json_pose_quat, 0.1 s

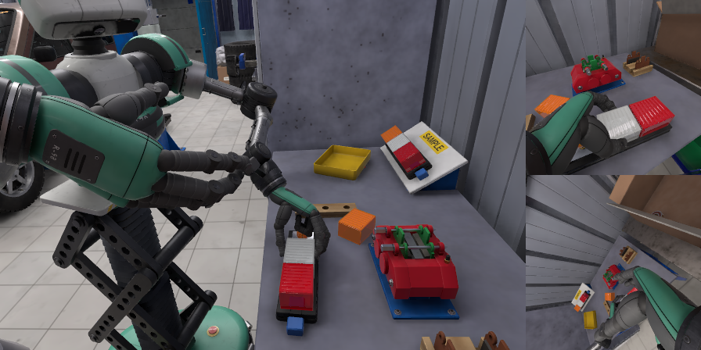R 457 -313 410, 15 98 -14, 78 -20 -59, 96, tips 15 -12 123, 21 106 124, 4 106 125, -13 107 122, -28 104 102. L 491 -65 58, 10 -52 -85, -99 -16 -2, 53, tips 17 -14 124, 24 -82 125, 7 -81 125, -10 -42 56, -22 -42 51. Base. Camera 634 -587 513, -33 83 -45, 94 34 -8
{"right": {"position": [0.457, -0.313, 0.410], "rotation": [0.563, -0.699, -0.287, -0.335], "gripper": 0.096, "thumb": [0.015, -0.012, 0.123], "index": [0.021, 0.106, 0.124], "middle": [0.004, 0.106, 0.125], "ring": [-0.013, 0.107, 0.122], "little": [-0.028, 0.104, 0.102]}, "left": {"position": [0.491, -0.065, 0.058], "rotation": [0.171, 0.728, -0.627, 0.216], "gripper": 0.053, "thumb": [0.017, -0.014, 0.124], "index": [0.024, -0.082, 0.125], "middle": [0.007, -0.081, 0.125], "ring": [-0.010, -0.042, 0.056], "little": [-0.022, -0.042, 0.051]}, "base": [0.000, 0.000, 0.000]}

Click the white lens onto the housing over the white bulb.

{"right": {"position": [0.459, -0.314, 0.408], "rotation": [0.563, -0.699, -0.286, -0.334]}, "left": {"position": [0.490, -0.066, 0.036], "rotation": [0.172, 0.731, -0.626, 0.209], "gripper": 0.038, "thumb": [0.019, -0.058, 0.111], "index": [0.022, -0.057, 0.121], "middle": [0.006, -0.059, 0.119], "ring": [-0.011, -0.043, 0.056], "little": [-0.021, -0.041, 0.052]}}
